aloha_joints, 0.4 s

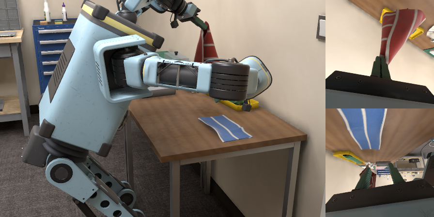R joints 125 59 -106 113 -41 44 -78, 451 -130 940, -7 81 -58, -97 -19 -15, 49. L joints 152 42 -88 130 -108 92 -77, 489 155 1166, 80 3 -60, -19 96 -20, 2. Torso joints 381. Base. Camera -175 -1351 1381, 28 90 -34, 95 -31 -1
[2.654, 0.739, -1.534, 2.261, -1.892, 1.612, -1.344, 0.01, 2.174, 1.035, -1.855, 1.976, -0.723, 0.771, -1.367, 0.45, 0.381, 0.000, 0.000, 0.000]

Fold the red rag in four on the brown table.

[2.662, 0.663, -1.549, 2.226, -1.893, 1.591, -1.483, 0.02, 2.064, 1.064, -1.778, 1.980, -0.558, 0.685, -1.396, 0.45, 0.382, 0.000, 0.000, 0.000]
